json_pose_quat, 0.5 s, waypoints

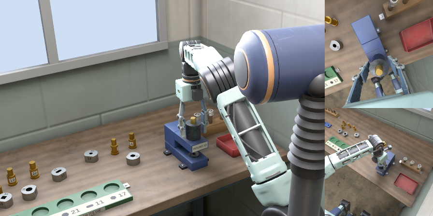R 582 -189 140, 0 -1 -100, -29 -96 1, 63. Base. Camera -434 692 862, 73 -54 -43, -61 -79 -4
{"arm": {"position": [0.582, -0.189, 0.140], "rotation": [0.007, 0.989, -0.146, 0.001], "gripper": 0.063}, "base": [0.000, 0.000, 0.000]}

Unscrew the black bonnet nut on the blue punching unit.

{"arm": {"rotation": [0.007, 0.979, -0.202, 0.000], "gripper": 0.041}}
